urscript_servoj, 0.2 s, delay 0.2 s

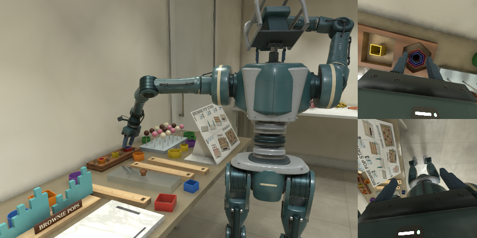R joints 141 15 -90 94 -39 98 -97, 289 3 501, 0 0 -100, 0 -100 0, 110. L joints 84 110 -119 79 -103 42 57, 175 761 58, 9 37 -93, 97 -22 0, 47. Torso joints 477. Base. Camera -1171 66 527, 94 27 -21, 27 -96 -2
servoj([2.4660, 0.2581, -1.5720, 1.6405, -0.6847, 1.7159, -1.6900]) # right
rq_move(0) # right
servoj([1.4667, 1.9221, -2.0736, 1.3844, -1.7892, 0.7369, 1.0021]) # left
rq_move(146) # left
set_torso([0.477])
set_base([0.000, 0.000, 0.0000])

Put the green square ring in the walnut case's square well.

servoj([2.4659, 0.2578, -1.5721, 1.6393, -0.6847, 1.7166, -1.6907]) # right
servoj([1.4358, 2.0319, -1.7630, 1.5175, -1.8114, 1.0191, 0.9480]) # left
